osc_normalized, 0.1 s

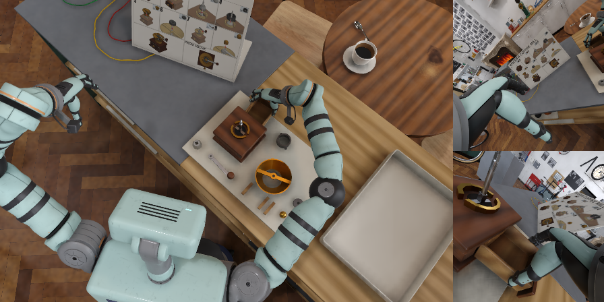R 683 -170 59, -6 13 -99, 40 91 10, 74, tips 13 -2 105, 18 86 105, 4 83 106. L 445 246 371, 0 0 -100, -100 0 0, 81, tips 13 10 103, 18 -89 104, 3 -90 105. Base. Camera 184 -149 1073, 30 6 -95, 22 -98 0

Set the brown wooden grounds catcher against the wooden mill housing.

[0.000, 0.006, -0.003, 0.000, 0.000, 0.000, -0.48, 0.000, 0.000, 0.000, 0.000, 0.000, 0.000, 0.000, 0.000, 0.000, 0.000, 0.000, 0.000, 0.000, 0.000, 0.000, -1.00, 0.000, 0.000, 0.000, 0.000, 0.000, 0.000, 0.000, 0.000, 0.000, 0.000, 0.000, 0.000]
